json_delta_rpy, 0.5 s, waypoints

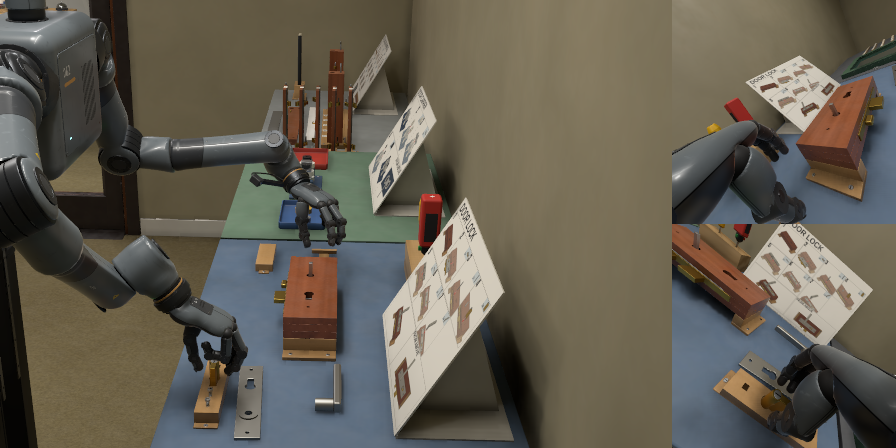R 381 -196 59, 0 1 -100, 100 1 0, 36, tips 16 21 124, 26 73 125, 6 73 125, -13 40 66. L 547 292 90, 18 -31 -93, -76 56 -33, 64, tips 17 -6 124, 27 -87 125, 6 -87 124, -13 -40 67. Base. Camera 586 -1481 826, 0 93 -37, 100 1 3

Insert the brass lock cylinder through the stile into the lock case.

{"right": {"position": {"x": -0.3, "y": -0.1, "z": 1.1}, "grip": 0.22, "thumb": {"thumb_x": 0.0, "thumb_y": 8.2, "thumb_z": 0.0}, "index": {"index_x": -0.3, "index_y": -8.2, "index_z": 0.0}, "middle": {"middle_x": 0.0, "middle_y": -8.2, "middle_z": 0.0}, "ring": {"ring_x": 0.0, "ring_y": 0.0, "ring_z": 0.1}}, "left": {"position": {"x": 0.5, "y": -0.4, "z": 0.3}, "rotation": {"roll": 0.1, "pitch": 0.2, "yaw": -0.1}, "thumb": {"thumb_x": 0.1, "thumb_y": 0.3, "thumb_z": -0.2}, "index": {"index_x": 0.5, "index_y": -0.7, "index_z": 0.2}, "middle": {"middle_x": 0.0, "middle_y": -0.4, "middle_z": 0.0}, "ring": {"ring_x": -0.2, "ring_y": -0.1, "ring_z": -0.8}}, "base": {"forward": 0.0, "left": 0.0, "turn_left": -0.1}}
